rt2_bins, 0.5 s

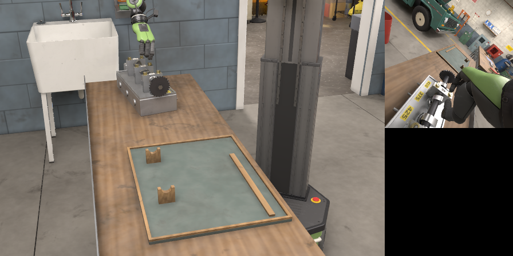R 379 -482 1048, 6 -5 -100, 72 69 0, 10, tips 17 29 107, 18 65 108, 6 43 74, -10 40 66. Base. Camera 1910 306 1562, -84 -33 -43, -36 93 -1

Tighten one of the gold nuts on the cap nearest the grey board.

0 136 164 138 114 117 197 228 128 128 128 128 128 128 128 128 128 128 128 128 128 128 128
